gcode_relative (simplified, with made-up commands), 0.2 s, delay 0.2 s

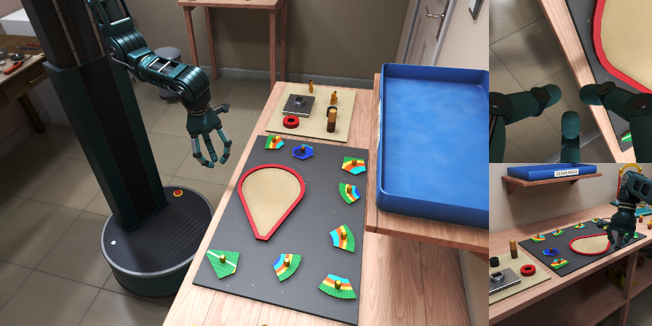R 470 6 86, 34 -7 -94, 81 -49 33, 21, tips 0 -19 152, 16 9 152, -16 9 152. Base. Camera 1048 -483 723, -52 55 -66, 76 65 -6

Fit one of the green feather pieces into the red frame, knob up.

G91 G1 X0.0 Y0.0 Z0.0 A0.0 B0.0 C0.0 S22.3
M100 (base) 9.1 -0.4 -5.8
